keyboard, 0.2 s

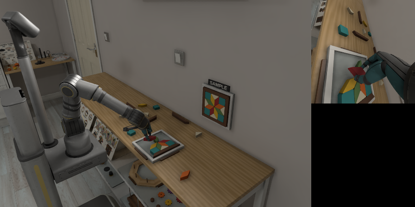R -69 695 1015, 21 98 0, 18 -4 98, 13, tips 13 21 105, 13 57 105, 6 36 56. Base. Camera 764, -2 44 90, 100 5 0

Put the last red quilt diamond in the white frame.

> a1 f9 w1 x13
